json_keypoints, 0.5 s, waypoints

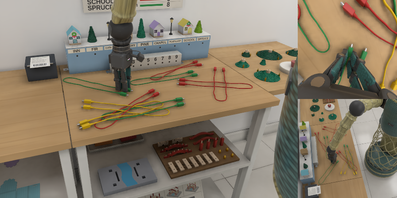R 743 -308 819, -1 0 -100, -9 100 0, 11. Camera 226 452 1299, 40 -76 -51, -88 -48 2
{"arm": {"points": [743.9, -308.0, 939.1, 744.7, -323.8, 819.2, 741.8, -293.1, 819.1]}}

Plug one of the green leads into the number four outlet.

{"arm": {"points": [741.7, -314.1, 972.1, 744.1, -323.8, 852.1, 737.4, -305.0, 852.1]}}
